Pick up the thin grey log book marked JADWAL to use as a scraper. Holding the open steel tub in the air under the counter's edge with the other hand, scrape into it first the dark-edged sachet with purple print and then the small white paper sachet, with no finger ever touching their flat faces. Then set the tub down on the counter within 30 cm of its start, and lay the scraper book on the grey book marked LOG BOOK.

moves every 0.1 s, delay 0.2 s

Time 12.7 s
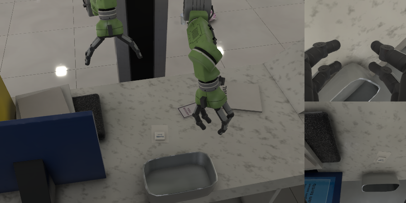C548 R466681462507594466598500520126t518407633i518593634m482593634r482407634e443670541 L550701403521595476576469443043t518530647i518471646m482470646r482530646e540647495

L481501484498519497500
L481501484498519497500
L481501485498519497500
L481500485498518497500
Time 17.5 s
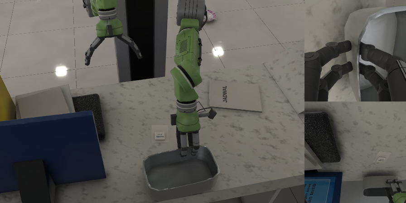C548 R466681462507594466598500520126t518407633i518593634m482593634r482407634e443670541 L529709383507591459512459410000t518503645i518488645m482491645r482504645e534646486

L494498553
L493498558
L493498558
L494498558e504514550
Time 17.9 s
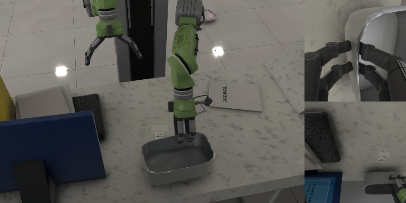C548 R466681462507594466598500520126t518407633i518593634m482593634r482407634e443670541 L527708399507591459512458410000t518503645i518488645m482491645r482504645e534656501

Re500500500 L494499558e504509550
L493499558501500501500
L493500558
L493499558
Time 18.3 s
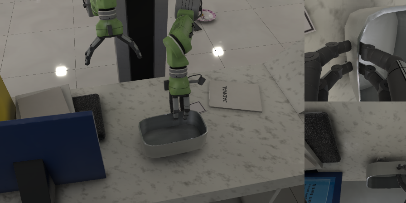C548 R466681462507594466598500520126t518407633i518593634m482593634r482407634e443670541 L524708422507591459512458410000t518503645i518488645m482491645r482504645e536663523

L493499558
L493499558e511508548
L493499558500500500500e514508546
L493499558e516508544
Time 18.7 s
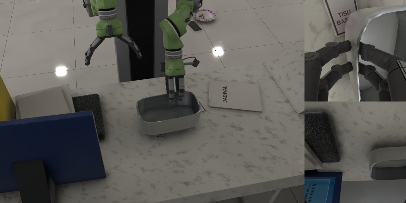C548 R466681462507594466598500520126t518407633i518593634m482593634r482407634e443670541 L522708445506591459512459410000t518503645i518488645m482491645r482504645e539665543

Re499496502 L493499558
L494500558t501472480m500542467
R502499501500499500500 L493499559501501500500
R514503501501495501500 L493500559
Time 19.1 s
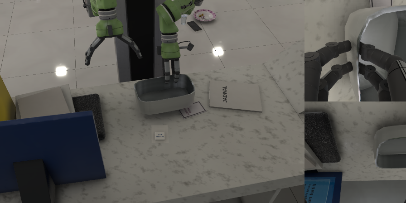C548 R466681462507594467598500520126t518407633i518593634m482593634r482407634e443670541 L519708468506591460512459409000t518503645i518488645m482491645r482504645e546668562

R528507501503491501500 L493499558
R542511500504486501500 L494500558500500501500
R551512500504483501500 L495500558
R556513500505481502500 L499500558501500501500
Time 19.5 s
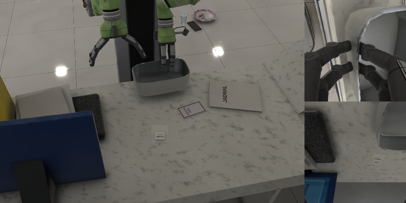C548 R472682463508595469597500526126t518407633i518593634m482593634r482407634e443669539 L516708492506592460511460409000t518503645i518488645m482491645r482504645e559667575

R557514500505480502500 L503500558
R557514500505480502500 L513501554502500500500
R556513501504480502500 L522503549502500500500
R557513501504481502500e527492477 L525513537502499500500
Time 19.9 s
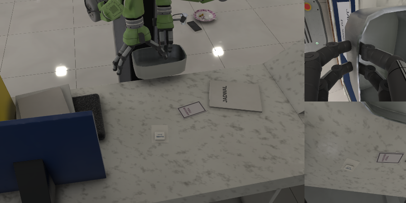C548 R494688463511597478587501549126t518407633i518593634m482593634r482407634e449669529 L515708515505592461511461409000t518503645i518488645m482491645r482504645e579668571

R557513500504481502500 L523525524502499500500
R556513500504480502500 L515534511
R556513501503480503500 L506537502
R556513501502481503500 L501539498
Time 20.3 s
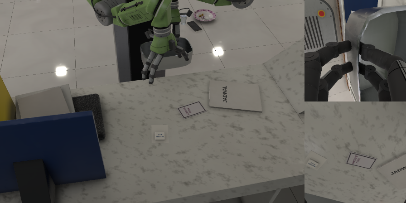C548 R517694463511599488571501571126t518407633i518593634m482593634r482407634e460666519 L524713530505593464512464408000t518503645i518488645m482491645r482504645e597666554

R557513501502481503500 L500539497
R556512501502480503500 L500534497
R556513501502480503500 L499527497
R556513500502481503500 L499515499499501501500
